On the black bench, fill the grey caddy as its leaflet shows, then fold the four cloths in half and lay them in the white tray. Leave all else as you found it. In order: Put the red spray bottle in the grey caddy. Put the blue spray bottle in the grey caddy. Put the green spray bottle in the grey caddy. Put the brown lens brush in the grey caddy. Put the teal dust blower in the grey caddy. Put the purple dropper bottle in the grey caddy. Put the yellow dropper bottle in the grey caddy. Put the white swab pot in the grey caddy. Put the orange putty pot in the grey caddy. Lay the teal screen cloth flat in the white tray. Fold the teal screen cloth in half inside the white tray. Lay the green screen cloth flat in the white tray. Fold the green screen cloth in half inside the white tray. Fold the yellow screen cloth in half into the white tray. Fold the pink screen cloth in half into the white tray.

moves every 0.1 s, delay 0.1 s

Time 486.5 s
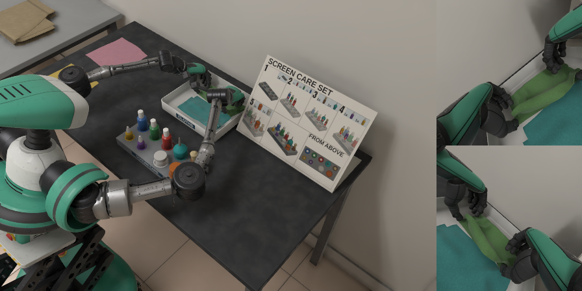C549 R507775542499598519547483587030t514524625i521569625m504569625r488570621l472572610e478744429 L484776571520598502421517441030t515476625i521431626m504430626r487430622l473428609e373739534

R499490499 L499490499
R499488500t501499500l500501500 L499489499t500501500m500499500r500499500l500499500
R499488499 L499488499
R500488499 L499487499
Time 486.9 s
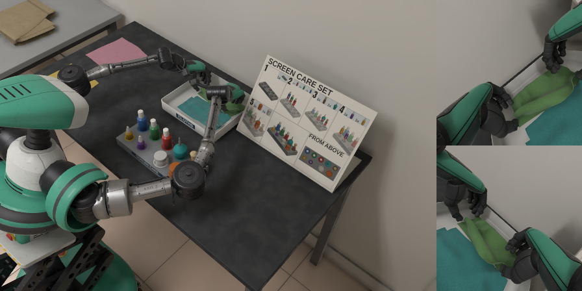C549 R507771542499598519547483587032t515524625i521570625m504570625r488571621l472572610e478743430 L483772570520598502421517441031t515476625i521430626m504430626r487430622l473428609e372738534

R500484498 L498482497
R499479497 L496478495
R498477496e499489499 L494475494
R498479496e499489499 L494476495
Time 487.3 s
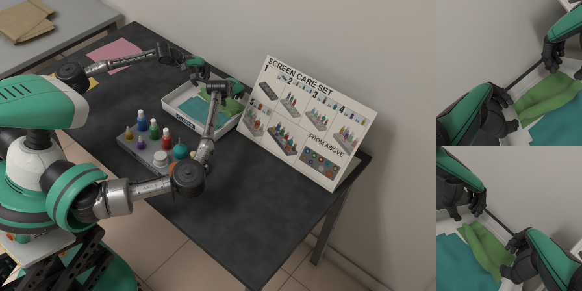C549 R507764541499598519547483587032t515523625i521570625m504570625r488571621l472573610e478741430 L482765569520598502421517441032t515476625i521430626m504429626r487429622l473427609e372735534

R499482497 L495481495
R499488498 L497488496
L499493498
hold
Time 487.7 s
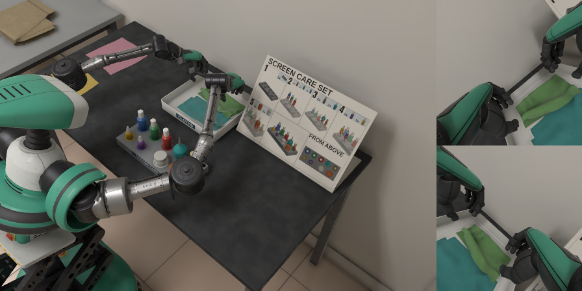C549 R507758540499598519547483587032t515523625i521570625m504570625r488571621l472573610e478737430 L481758567520598502421517441032t515476625i521430626m504429626r487429622l473427609e370731534

hold
hold
R495491497 L495491497
R490482495 L489482494t500501500i500499500
R483471492 L483471491e482483509
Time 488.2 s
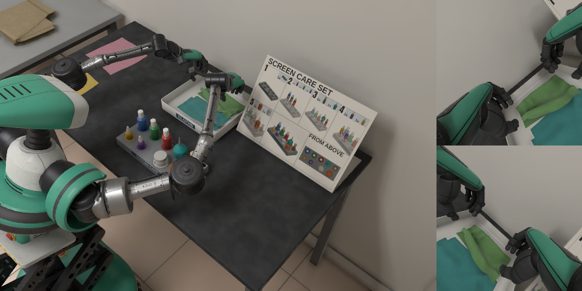C549 R506756540499598519547484587032t515523625i521570625m504570625r488571621l472573610e478737430 L480757567519598502421517441032t515476625i521430626m504429626r487429622l473427609e369730535

R479466490500499500500t500499500i500501500m500501500r500501500l500501500 L479466488m500499500r500499500l500499500
R476464490 L476463487500501500500
R474467491500499500500 L474467488
R470472493 L470471491
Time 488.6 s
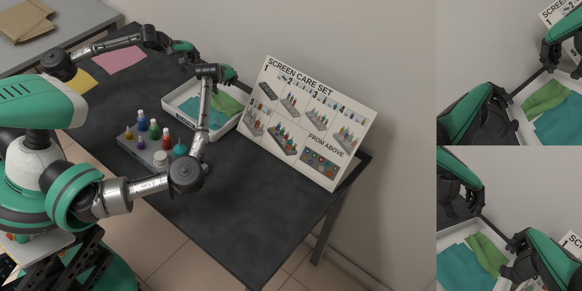C549 R498743536499598519546483587033t515523625i521571625m504571625r488572621l472573610e477732427 L472743562520598502421517441033t515477625i521429626m504429626r487428622l473427609e361723539

R466477495499499500500 L466477493499501501500
R459482498498499501500e496487502 L460482496e465490513
R454488500e496487504 L455488499499501502500t500501500
R451493501498500501500e496490506 L450493501498501503500
